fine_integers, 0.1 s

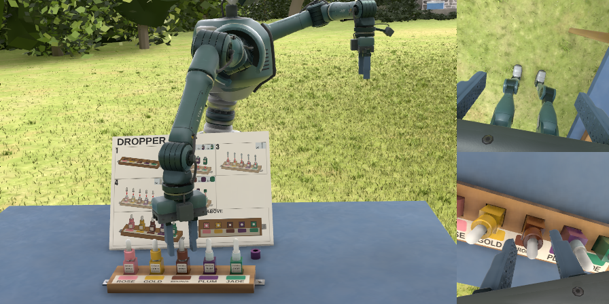R -42 -746 81, -1 -1 -100, 87 49 -1, 42. L 461 61 350, 0 0 -100, 0 -100 0, 110. Base. Camera 187 -1943 612, -9 96 -25, 100 8 -4
-4220,-74575,8120,-15865,-27097,123,4166,46057,6142,35033,-31413,-13,-2,11000,0,0,0

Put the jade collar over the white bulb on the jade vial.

-4180,-74346,12170,-15928,-27203,137,4166,46073,6169,35046,-31419,-13,-3,11000,-6,1,-1
